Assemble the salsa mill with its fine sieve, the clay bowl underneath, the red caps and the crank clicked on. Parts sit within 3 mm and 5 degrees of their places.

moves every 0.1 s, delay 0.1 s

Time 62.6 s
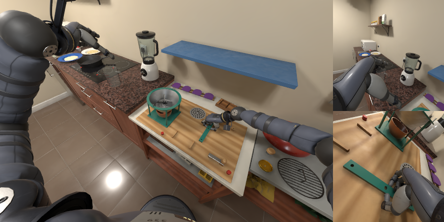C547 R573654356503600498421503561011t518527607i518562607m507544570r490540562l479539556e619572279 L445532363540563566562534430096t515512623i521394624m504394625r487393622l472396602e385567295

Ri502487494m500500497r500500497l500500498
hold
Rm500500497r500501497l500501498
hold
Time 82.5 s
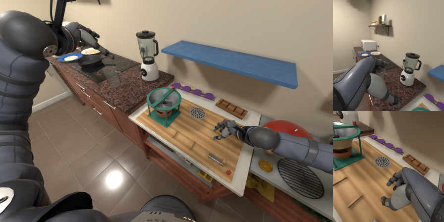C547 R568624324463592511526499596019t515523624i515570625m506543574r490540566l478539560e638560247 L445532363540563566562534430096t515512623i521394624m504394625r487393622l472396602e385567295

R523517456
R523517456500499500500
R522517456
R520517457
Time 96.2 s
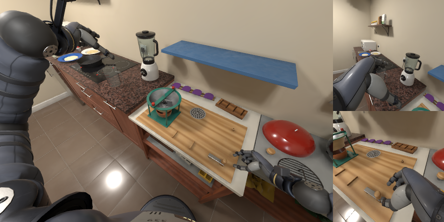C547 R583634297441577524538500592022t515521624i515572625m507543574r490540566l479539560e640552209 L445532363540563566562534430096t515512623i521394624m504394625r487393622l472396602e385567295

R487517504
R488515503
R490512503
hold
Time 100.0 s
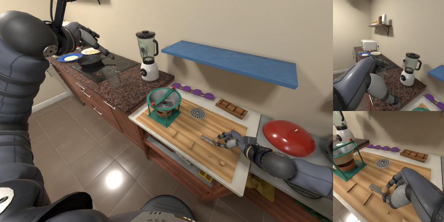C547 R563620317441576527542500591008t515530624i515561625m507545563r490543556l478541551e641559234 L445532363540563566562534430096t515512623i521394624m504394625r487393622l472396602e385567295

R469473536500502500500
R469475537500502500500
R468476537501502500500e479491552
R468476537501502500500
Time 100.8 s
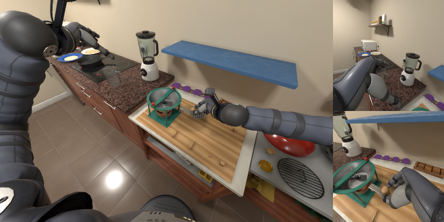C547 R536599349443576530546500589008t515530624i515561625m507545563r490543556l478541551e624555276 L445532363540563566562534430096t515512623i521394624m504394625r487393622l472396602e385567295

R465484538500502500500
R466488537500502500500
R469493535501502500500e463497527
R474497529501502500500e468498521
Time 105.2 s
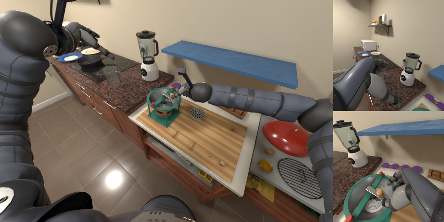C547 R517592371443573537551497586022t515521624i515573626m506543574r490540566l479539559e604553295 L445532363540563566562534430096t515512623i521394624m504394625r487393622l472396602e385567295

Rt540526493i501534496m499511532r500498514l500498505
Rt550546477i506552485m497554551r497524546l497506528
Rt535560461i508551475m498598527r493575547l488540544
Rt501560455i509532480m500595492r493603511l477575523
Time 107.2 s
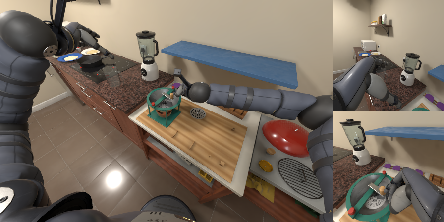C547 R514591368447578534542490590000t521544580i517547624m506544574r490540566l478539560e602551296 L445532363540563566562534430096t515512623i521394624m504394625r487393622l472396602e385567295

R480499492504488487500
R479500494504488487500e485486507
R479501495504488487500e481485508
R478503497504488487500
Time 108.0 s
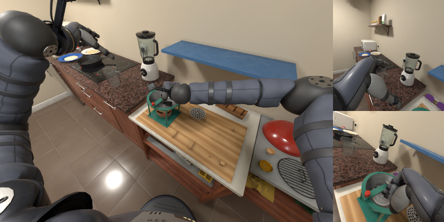C547 R497594364470591529501470595000t521544580i517546624m506544574r490540566l478539560e588542302 L445532363540563566562534430096t515512623i521394624m504394625r487393622l472396602e385567295

R480508501504488487500e476492506
R481509500504489487500e477492505
R482509500504490488500e479494504
R486508500503492490500
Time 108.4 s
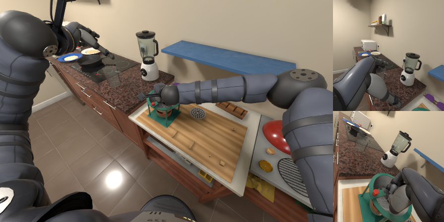C547 R489598365483594530479466592000t521544580i517546624m506544574r490540566l478539560e578539305 L445532363540563566562534430096t515512623i521394624m504394625r487393622l472396602e385567295

R491506500502494493500
R496503499501496497500
R499501499
R500500500500500500500
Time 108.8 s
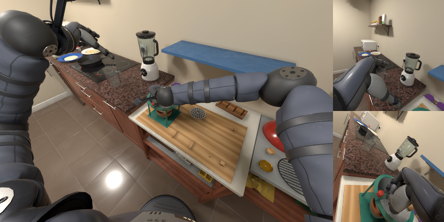C547 R485600365488594532468466589000t521544580i517546624m506544574r490540566l478539560e573538305 L445532363540563566562534430096t515512623i521394624m504394625r487393622l472396602e385567295

R500500500
R500501500
R499506500
R499511501500501500500
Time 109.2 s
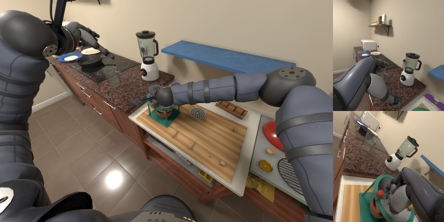C547 R485600365489594532469466589000t521544580i517546624m506544574r490540566l478539560e573538306 L445532363540563566562534430096t515512623i521394624m504394625r487393622l472396602e385567295

R500513501
R502513501
R502513501
R503517501e499507501
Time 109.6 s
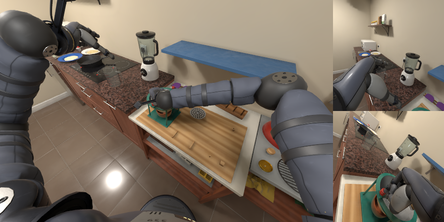C547 R485604366488594533469465589000t521544580i517547624m506544574r490540566l478539560e572542307 L445532363540563566562534430096t515512623i521394624m504394625r487393622l472396602e385567295

R503522502i500502501
R504525503i500502501
R504526503
hold
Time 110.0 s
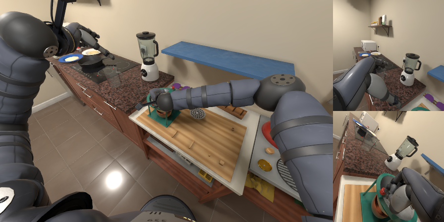C547 R485605367487593535470463588000t521544580i517549625m506544574r490540566l478539560e572543308 L445532363540563567562535430096t515512623i521394624m504394625r487393622l472396602e385567297

hold
R501516504i499501500
R501506503i499501500
R504495509497501498500e499491499
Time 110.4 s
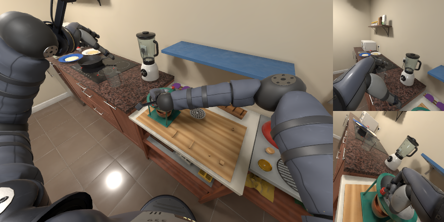C547 R485604366488593534470464588000t521544580i517549625m506544574r490540566l478539560e573543308 L444532363540563567562535430096t515512623i521394624m504394625r487393622l472396602e385567296

R510486516499502499500i500501500e500485498
R518479528500504499500
R524479536500504500500
R528483542500505500500i500502501
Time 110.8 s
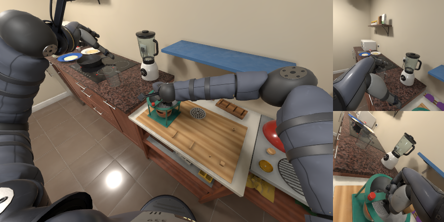C547 R491598374491594533473466590000t521544580i518546624m506544574r490540566l478539560e573538305 L445532363540563566562534430096t515512623i521394624m504394625r487393622l472396602e385567295

R530490546500505500500e501497499
R531497546500505500500
R532503543500505500500
R532509536501504500500
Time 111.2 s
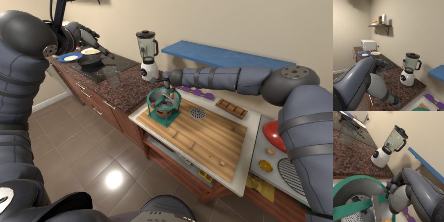C547 R503595393493594533479467592000t521544580i518548625m506544574r490540566l478539560e574537305 L445532363540563566562534430096t515512623i521394624m504394625r487393622l472396602e385567295

R530513530501502500500
R523515521e498511502
R514515513e498509501
R505514506
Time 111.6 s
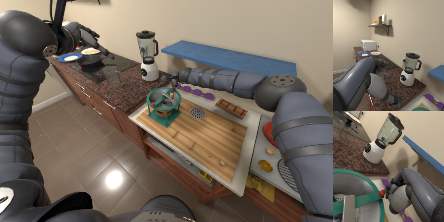C547 R515601404494594533481466592000t521544580i518548625m506544574r490540566l478539560e573543306 L444532363540563566562534430096t515512623i521394624m504394625r487393622l472396602e385567295

R502514501
R501513500
R502517500500501500500
R503522501
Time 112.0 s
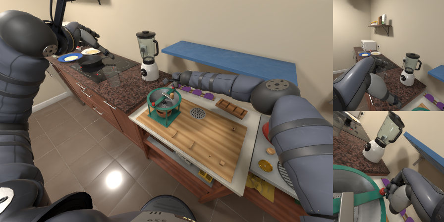C547 R516604406493594535482465592000t521544580i517549625m506544574r490540566l478539560e573547307 L445532363540563566562535430096t515512623i521394624m504394625r487393622l472396602e385567296

R503526502
R504526503i500497499
R504526503
hold
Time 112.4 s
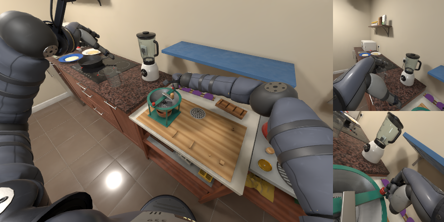C547 R516605407492593536482463591000t521544580i517550625m506544574r490540566l478539560e574549309 L445532363540563567562535430096t515512623i521394624m504394625r487393622l472396602e385567297

Ri500496499
R503524503
R502516502
R500506500i500497499
R494495497e496487500
R486485492
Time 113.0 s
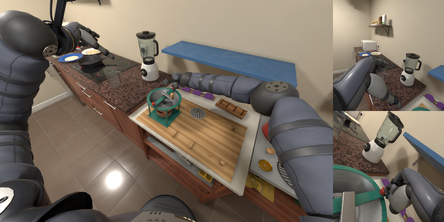C547 R516604406493593535482464592000t521544580i517549625m506544574r490540566l478539560e574548307 L445532363540563566562535430096t515512623i521394624m504394625r487393622l472396602e385567295

R474478479
R468481467
R472491461i500501501
R481500464e505489497
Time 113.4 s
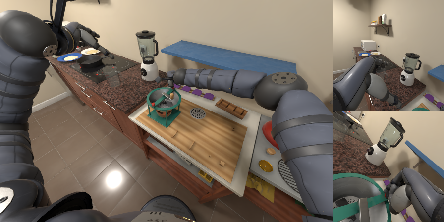C547 R506598397493594534482466592000t521544580i518545624m506544574r490540566l478539560e573541306 L445532363540563566562534430096t515512623i521394624m504394625r487393622l472396602e385567295

R490508474i500502501
R496511485
R499514493
R501514498
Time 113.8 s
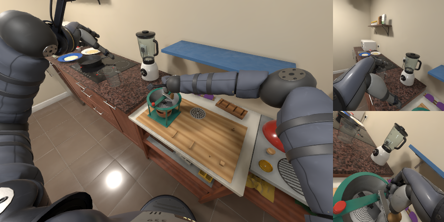C547 R500600385494594534482465592000t521544580i518548625m506544574r490540566l478539560e574539305 L445532363540563566562534430096t515512623i521394624m504394625r487393622l472396602e385567295

R501514500
R502518500
R504523501i500497499
R504526503
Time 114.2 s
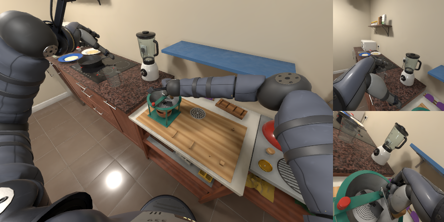C547 R500602386493593535483464592000t521544580i517551626m506544574r490540566l478539560e575542307 L445532363540563566562535430096t515512623i521394624m504394625r487393622l472396602e385567296

R503526503
R504526504i501493498
R504526504
Ri501492497
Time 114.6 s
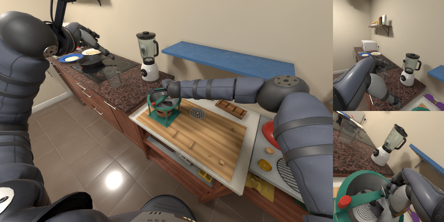C547 R501603387492593537482462591000t521544580i516552626m506544574r490540566l478539560e575544308 L445532363540563567562535430096t515512623i521394624m504394625r487393622l472396602e385567296

R503525503i501491497
R502518502e495501501
R501511502i502489496e494496501
R499507502i502490497
R498504502i502491497
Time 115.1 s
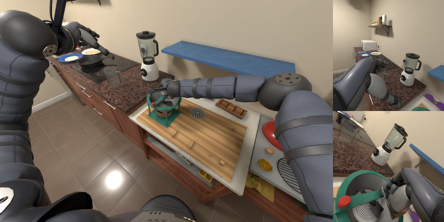C547 R500602386493593536483463591000t521544580i517551625m506544574r490540566l478539560e575542307 L445532363540563566562535430096t515512623i521394624m504394625r487393622l472396602e385567296

R497502502i501491497
R497499502
R503492502
R511484501
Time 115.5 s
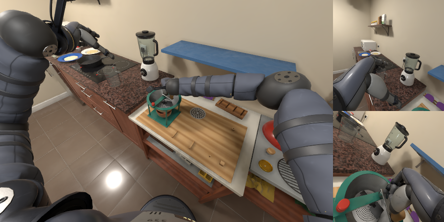C547 R500601386494594534482465592000t521544580i518543623m506544574r490540566l478539560e573541306 L444532363540563566562534430096t515512623i521394624m504394625r487393622l472396602e385567295

R525478498i500502501
R537477494501500500500i499504501e533481488
R544482487i499504502e541482483
R545489479501500501500e545489480
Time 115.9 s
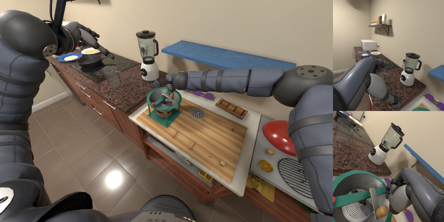C547 R509594385494594534482465592000t521544580i518544623m506544574r490540566l478539560e582535303 L445532363540563566562534430096t515512623i521394624m504394625r487393622l472396602e385567295

R543499473501500501500e547498478
R539507469i500502501e544503477
R534512468501500500500e538506478
R528513470
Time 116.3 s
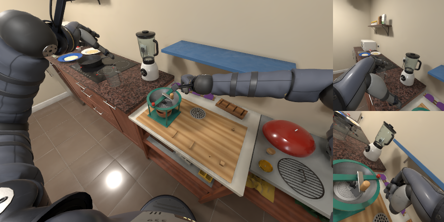C547 R527592374493593536483463591000t521544580i517547624m506544574r490540566l478539560e601533294 L445532363540563566562534430096t515512623i521394624m504394625r487393622l472396602e385567295

R521511476
R514509484500500500500
R506506492
hold
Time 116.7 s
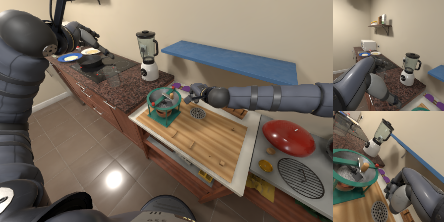C547 R537596364492592537483462591000t521544580i518548625m506544574r490540566l478539560e612536287 L445532363540563566562534430096t515512623i521394624m504394625r487393622l472396602e385567295

hold
hold
hold
Rt500500508i499509502m500499504r500500501
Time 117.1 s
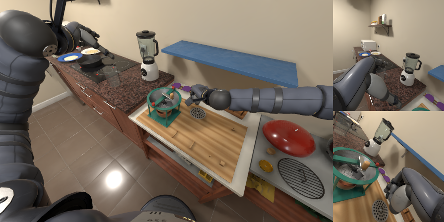C547 R537597363493593537483462591000t521544580i518548625m506544574r490540566l478539560e613537286 L445532363540563566562534430096t515512623i521394624m504394625r487393622l472396602e385567295

Rt498492529i499528504m499505522r500499514l501498505
Rt496468542i501545502m498528543r499509538l500501526
Rt495450532i503547498m499551543r497545552l497525546
Rt497455513i503533495m501550525r498561538l493560536
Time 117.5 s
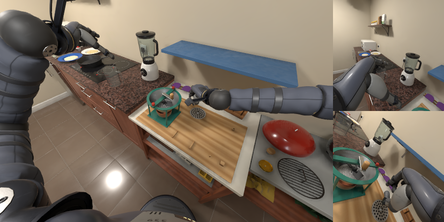C547 R537597363493593537483462591029t517525619i518580629m505559611r489543596l479537579e613537286 L445532363540563566562534430096t515512623i521394624m504394625r487393622l472396602e385567295

Rt499473500i503518496m499534507r499549514l493559514
Rm499517500r500526500l498538495
Rt500496499r500512498l500514494
Rr500506499l501506497
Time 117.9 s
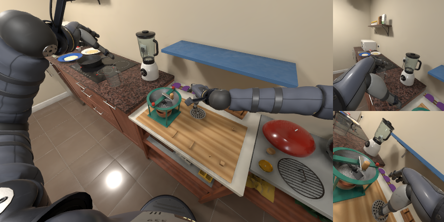C547 R537597363493593537483462591096t515488623i521605625m504605625r488603622l471601604e613537286 L445532363540563566562534430096t515512623i521394624m504394625r487393622l472396602e385567295

Rm500501500
hold
hold
hold
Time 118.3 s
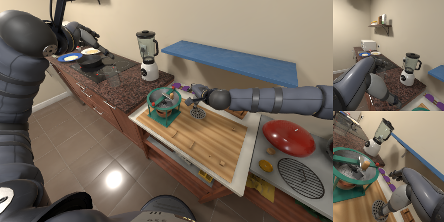C547 R537597363493593537483462591096t515488623i521605624m504607625r488607622l472605602e613537286 L445532363540563566562534430096t515512623i521394624m504394625r487393622l472396602e385567295

hold
hold
hold
hold
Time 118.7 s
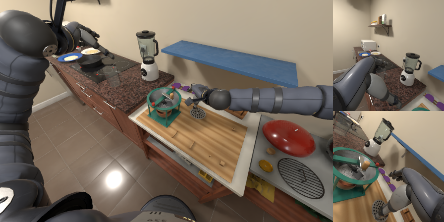C547 R537597363493593537483462591096t515488623i521605624m504607625r488607622l472605602e613537286 L445532363540563566562534430096t515512623i521394624m504394625r487393622l472396602e385567295

done
